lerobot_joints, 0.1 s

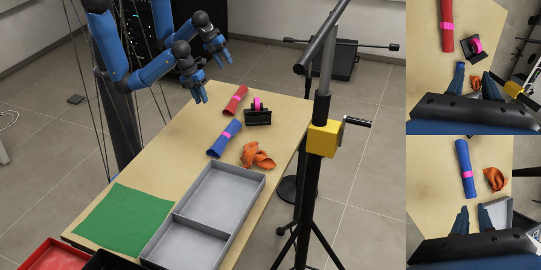R joints -12 2 127 -4 -110 100, 469 -145 248, 34 0 -94, 94 0 34, 24. L joints -19 -5 137 -10 -102 -76, 450 131 278, 53 0 -85, 85 0 53, 40. Torso joints 843. Base. Camera 1190 -1403 1165, -40 69 -60, 89 46 -6
{"right_j1.pos": -12.4, "right_j2.pos": 2.2, "right_j3.pos": 127.0, "right_j4.pos": -4.4, "right_j5.pos": -109.6, "right_j6.pos": 100.0, "right_grip.pos": 25, "left_j1.pos": -18.8, "left_j2.pos": -4.8, "left_j3.pos": 137.1, "left_j4.pos": -9.9, "left_j5.pos": -101.7, "left_j6.pos": -75.8, "left_grip.pos": 43, "t1.pos": 842.7, "forward.pos": 0.0, "left.pos": 0.0, "turn_left.pos": 0.0}

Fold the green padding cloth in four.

{"right_j1.pos": -12.1, "right_j2.pos": 2.2, "right_j3.pos": 127.1, "right_j4.pos": -4.1, "right_j5.pos": -109.6, "right_j6.pos": 99.8, "right_grip.pos": 25, "left_j1.pos": -19.2, "left_j2.pos": -4.7, "left_j3.pos": 137.0, "left_j4.pos": -10.2, "left_j5.pos": -101.9, "left_j6.pos": -75.6, "left_grip.pos": 43, "t1.pos": 842.7, "forward.pos": 0.0, "left.pos": -39.2, "turn_left.pos": 0.0}
